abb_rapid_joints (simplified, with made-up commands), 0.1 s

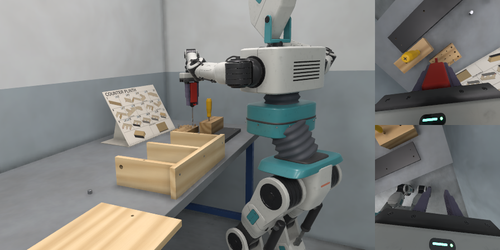R joints 103 71 -75 121 -72 111 -122, 346 -314 246, 0 -1 -100, -6 -100 1, 44. L joints 89 -10 -54 28 -123 105 30, 607 26 175, 0 0 -100, 5 100 0, 42. Torso joints 316. Base. Camera -731 1043 420, 79 -58 -21, -60 -80 -3
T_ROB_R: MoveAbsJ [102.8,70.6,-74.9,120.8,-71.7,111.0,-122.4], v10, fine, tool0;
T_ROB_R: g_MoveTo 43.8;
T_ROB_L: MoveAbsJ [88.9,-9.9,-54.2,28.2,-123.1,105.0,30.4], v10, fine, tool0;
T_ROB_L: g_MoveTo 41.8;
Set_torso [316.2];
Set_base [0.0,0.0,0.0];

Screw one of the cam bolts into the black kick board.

T_ROB_R: MoveAbsJ [102.9,70.6,-74.9,120.9,-71.7,111.0,-122.3], v10, fine, tool0;
T_ROB_L: MoveAbsJ [91.0,-10.7,-53.9,26.2,-122.6,105.8,29.7], v100, fine, tool0;
T_ROB_L: g_MoveTo 31.8;
Set_base [-0.2,0.0,0.0];
